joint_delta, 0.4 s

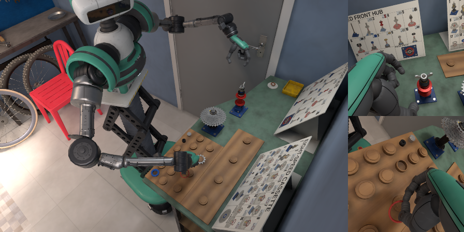R joints 24 65 -43 95 96 -67 -77, 379 -305 59, -1 -12 -99, 2 99 -12, 0, tips 18 38 106, 20 51 108, 6 44 65, -10 41 58, -22 41 53. L joints 37 52 -26 101 73 -67 23, 525 213 271, -8 -42 -90, -98 19 -1, 40, tips 15 -9 117, 15 -85 118, 6 -43 75, -9 -40 66, -21 -39 60. Torso joints 401. Base. Camera 567 -792 995, -26 62 -74, 95 28 -10

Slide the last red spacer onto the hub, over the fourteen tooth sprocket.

R666334458269394374421500t501503499i500496498m500500500r500500500l500500500 L499501501501501500500499t500499500i500500500m500500500r500500499l500500500 B500500500
